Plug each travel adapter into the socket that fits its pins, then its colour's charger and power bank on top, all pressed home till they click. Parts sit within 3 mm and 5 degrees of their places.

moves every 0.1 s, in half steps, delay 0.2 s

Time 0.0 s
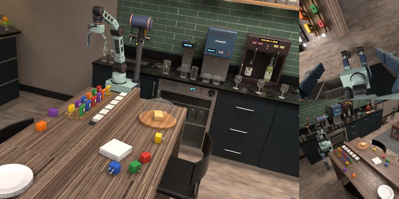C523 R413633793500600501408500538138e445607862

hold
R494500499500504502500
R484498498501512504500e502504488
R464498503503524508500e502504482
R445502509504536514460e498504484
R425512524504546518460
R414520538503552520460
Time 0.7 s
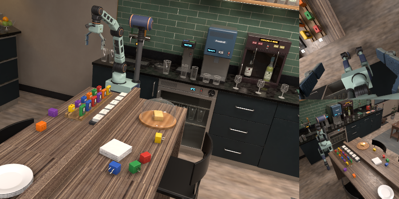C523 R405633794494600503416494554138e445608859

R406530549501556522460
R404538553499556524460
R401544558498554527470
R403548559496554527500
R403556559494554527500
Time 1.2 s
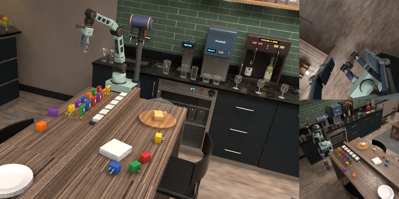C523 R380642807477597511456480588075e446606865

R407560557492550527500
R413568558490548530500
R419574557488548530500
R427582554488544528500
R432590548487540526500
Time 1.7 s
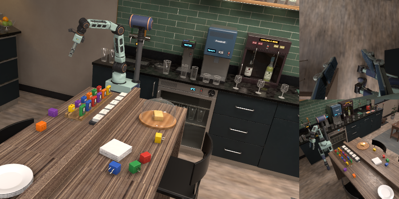C523 R355660823460590519508483598074e447605871

R445594542487536524500
R462592531489530522500
R479576521492520517500
R491556511493512511500
R499532504497506504500
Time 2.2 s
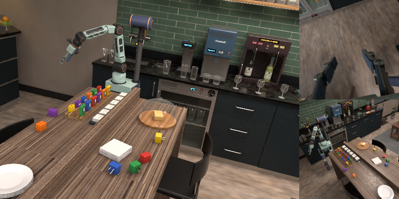C523 R342683834449583524540497592074e445605870

R500512502
hold
hold
hold
R500496498
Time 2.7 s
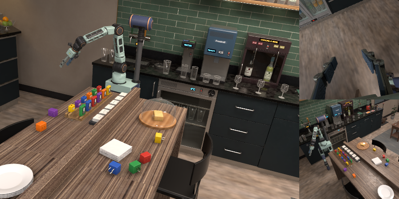C523 R342687835448582525542500591074e445606870

R500486500e500486500
R500474500e500472500
R500464500e500462500
R500454500e502460502
R500450500e502460502
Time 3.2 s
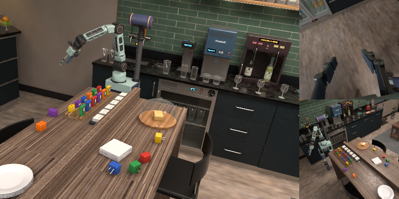C523 R341682835448582525542500591074e445600870

R500456500e500460502
R500462500e500460500
R500460500e500458500
R500460500e500458500
R500460500e500458500
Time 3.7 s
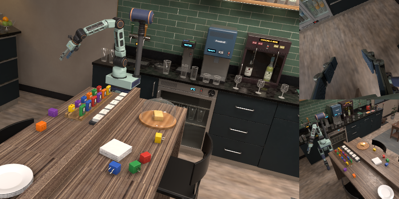C523 R341671835448582525542500591074e445592870

R500460500e500458500
R500458500e500460500
R500460500e500460500
R500462500e500460500
R500462500e500460500
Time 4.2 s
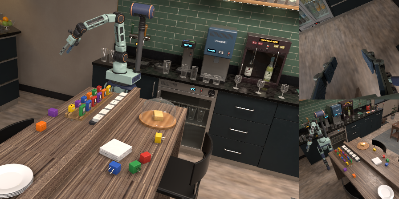C523 R342658835448582525542500591074e445578870

R500460500e500460500
R500466500e500460498
R500478500e499464496
R500492500
hold
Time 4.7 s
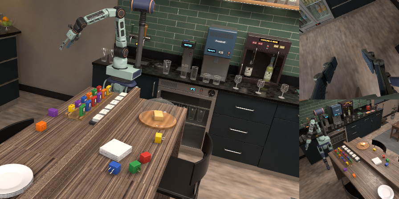C523 R342649835448582524542500591074e445569870

hold
hold
hold
hold
B501501502
B502503505
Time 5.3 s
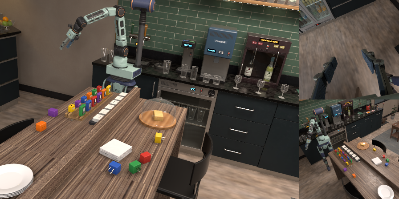C523 R342649835448582525542500591074e445567869

B504506510
B506509514
B508512518
B510515522
B512517525
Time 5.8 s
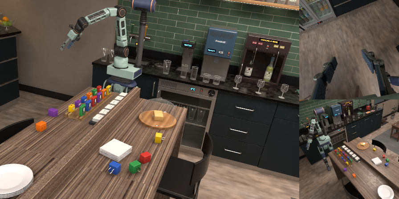C523 R347649826447582522538500592074e449567865

B513519529
B514522533
B516524537
B518526540
B519528542
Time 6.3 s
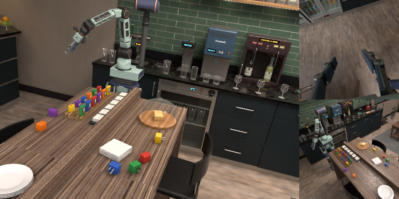C523 R361649805445582517529500596074e457567856

B519531545
B520533548
B522534552
B523535553
B523537555
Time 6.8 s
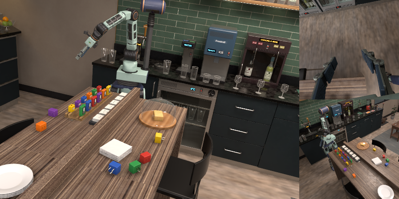C523 R392649770443582506510499599074e478567837

B523538556
B525539559
B525539559
B526541561
B526542561
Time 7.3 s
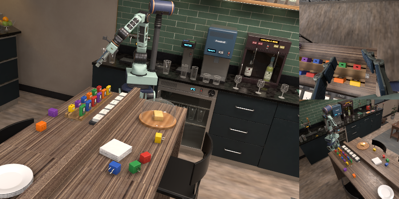C523 R435649739443582494488499599074e505567823

B526542562
B526541562
B525540560
B525541561
B525540560
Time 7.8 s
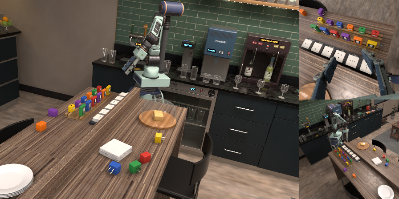C523 R483649719445582482468499595074e530567816

B525539558
B524538557
B523537556
B522536553
B522534551
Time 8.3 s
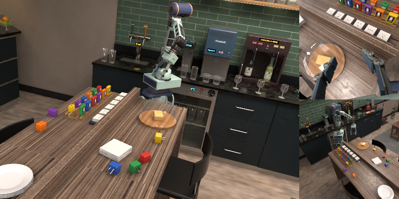C523 R543649708452582469445499584074e567567814

B521533549
B520531547
B519529544
B518527541
B516525537
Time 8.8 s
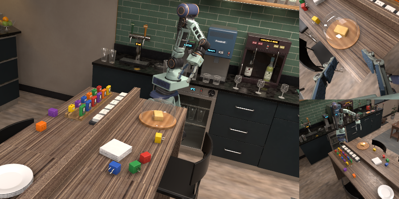C523 R588649710458582461431499572074e592567819

B515523534
B513520531
R498500498500500498500 B512517527
B511515523
B509513519
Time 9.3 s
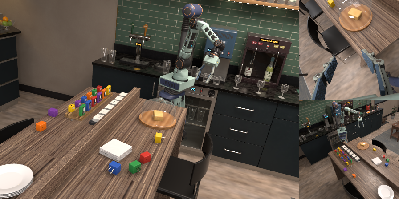C523 R618649716464582456422500563074e609567825

B507510516
B505507512
B503504507
hold
B502501499
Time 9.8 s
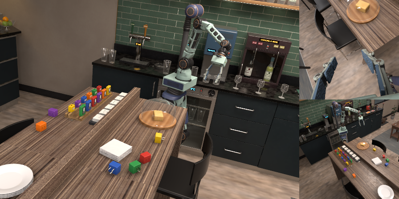C523 R631649719466582454419500559074e615567828

B506501495
B512502492
B518503488
B522504484
B527505481
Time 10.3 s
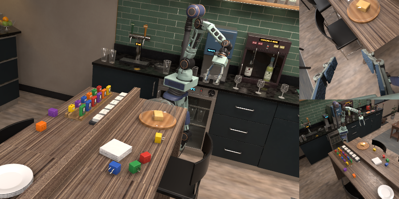C523 R632649717466582454420500560074e619567825

B532506478
B536506474
B540506471
B544507469
B548508466
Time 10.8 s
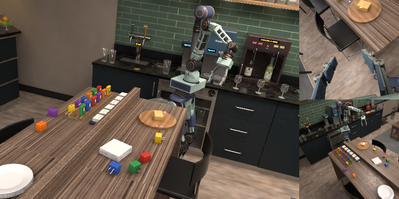C523 R637649706462582458426500567074e634567816

B553508462
B557508460
B559509458
B562509456
B564509455
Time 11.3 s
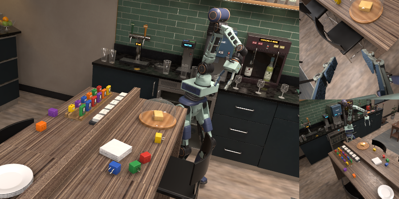C523 R642649690457582463435500576074e651567801

B566509453
B569510451
B571510450
B571510450
B572510449
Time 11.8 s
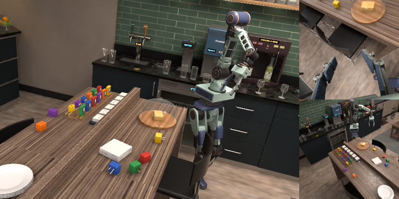C523 R646649665450582472452500588074e679567770

B572510449
B573510448
B572510448
B573510448
B571510450
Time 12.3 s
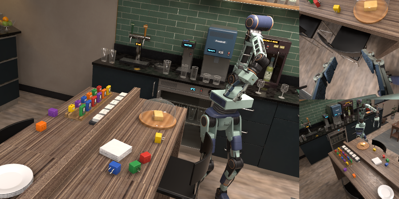C523 R645649640446582483470500595074e698567736

B570510451
B568509452
B567509452
B564509455
B562509456
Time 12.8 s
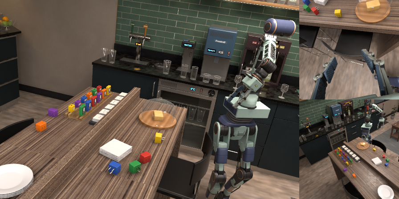C523 R639649616443582493489500599074e709567700

B559509458
B554508461
B551508464
B548507466
B543507469
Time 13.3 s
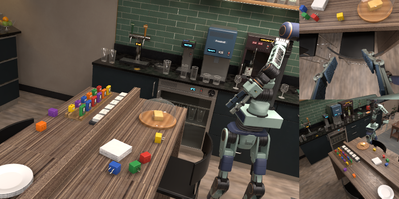C523 R631649598443582502504500600074e713567670

B539506472
B534506476
B530505479
B525504482
B521504485
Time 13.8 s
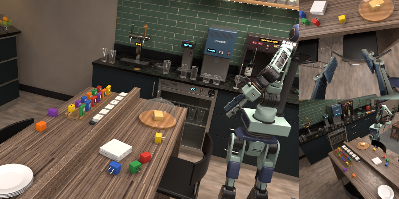C523 R624649586444582508515500599074e714567650

B516503489
B511502492
B505501496
hold
hold
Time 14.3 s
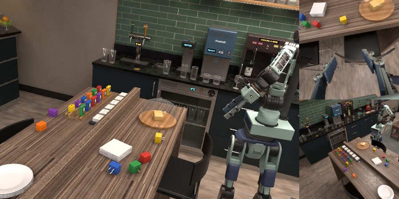C523 R621649582444582511518500598074e713567642

hold
hold
hold
B504501497
B511503492
B520505486
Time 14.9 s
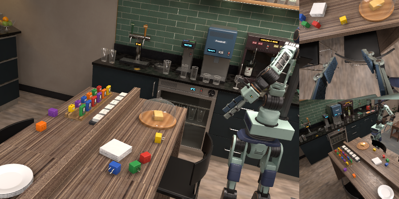C523 R622649582444582510518500598074e713567642

B529506480
B536508475
B542509471
B549510466
B554511462
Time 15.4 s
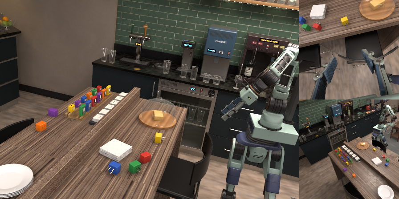C523 R617649575445582514525500597074e713567630

B559512459
B563513456
B566513454
B567514453
B568514452
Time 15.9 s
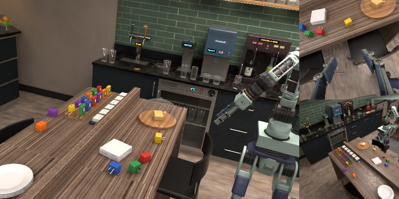C523 R605649559448582523540500592074e708567601

B568513453
B566513454
B564513455
B562512456
B558512459
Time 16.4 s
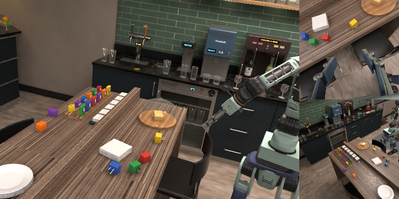C523 R586649543453582533557500582074e694567560

B553511463
B546510468
B540509472
B533507477
B526505482
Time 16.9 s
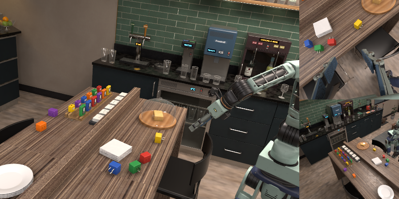C523 R572649535458582538567500574074e683567540

B517504488
B509503493
hold
hold
hold
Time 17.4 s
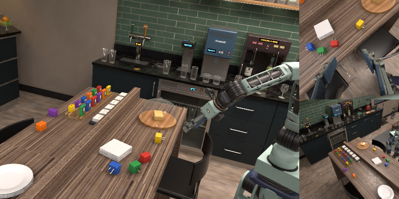C523 R567649532460582540571500571074e676567530

hold
hold
R488498498
R471496494
R446502487
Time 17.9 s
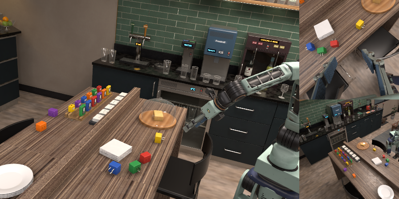C523 R566649532460582540571500571074e676567530

R425510482
R409522480
R402532479
R402542479
R404550479
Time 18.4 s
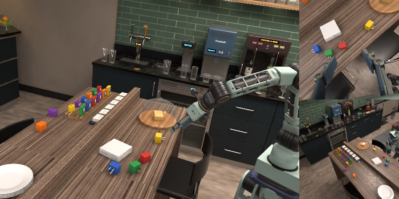C523 R545653527460582541571499570074e657575518

R408556478
R412562479
R421572482
R429578485
R444580487
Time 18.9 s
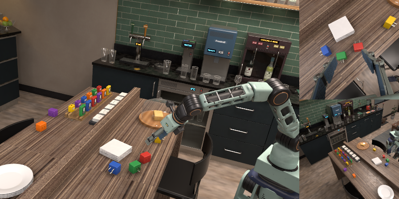C523 R521669522461582541571499570074e634593510

R458576489
R475558493
R488540498500498502500
R496518499
hold
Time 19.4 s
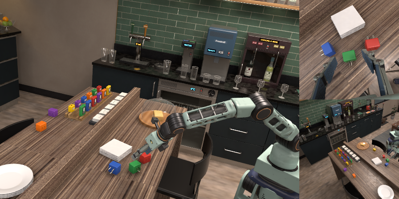C523 R511687520460582541571500571074e623607507

hold
hold
R494510503
R489524508500502500500
R485540510
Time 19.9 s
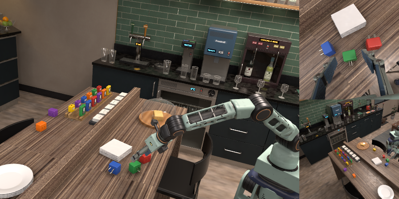C523 R511688519459582540570500571074e623607507

R487550508500502500500
R492554503
R498550500
R500538500
R500522500
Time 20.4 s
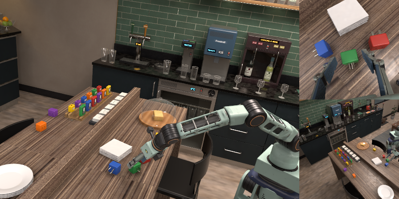C523 R508700521460582541571500570074e619614506

R500510500
hold
R500500500
R500500500500500500460
R500500500500500500460
R500500500500500500460
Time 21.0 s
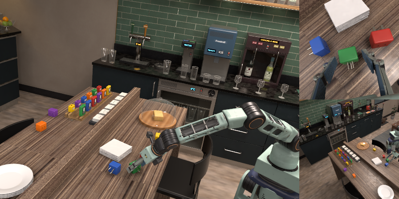C523 R508704521460582541571500570074e618616505

R500500500500500500460
R500500500500500500460
R500500500500500500490
R500500500500500500490
R500500500500500500490
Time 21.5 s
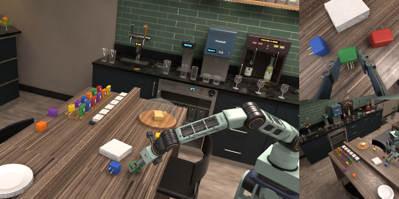C523 R508704521460582541571500570047e618616505

hold
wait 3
R500492500
R502482500
R506464501499492496500
R515452504499484490500
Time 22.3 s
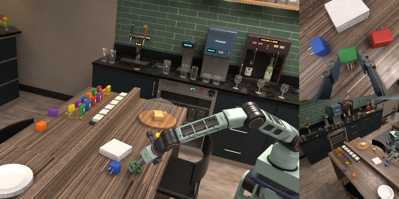C523 R508703521460582541571500570047e619615506

R530442510498470484500
R545440516495458480500
R557448519495452478500e542414575
R565456521495448478500
R572466523495446478500
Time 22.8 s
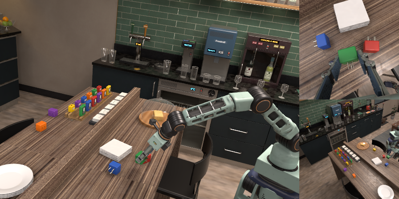C523 R516689524461588529550494586047e625601514

R576470524493444481500
R578474526494442485500
R578476526494442487500
R580480526492442489500
R580482526490440489500
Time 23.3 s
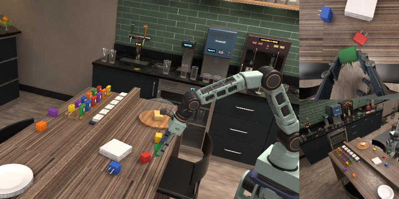C523 R538680531467595502493495600047e642580539

R578484528489440493500
R578486528489442495500
R580490526488442500500
R580492526486440502500
R578492526486442504500
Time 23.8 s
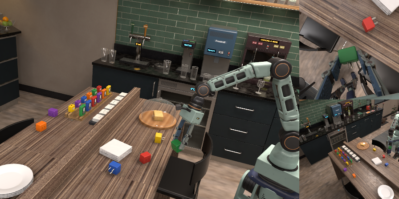C523 R560675538477595477441504580047e657573552

R576494526485442506500
R572498525483444508500
R568502523483444510500e519504538
R559506518483448512500
R549508516483454512500
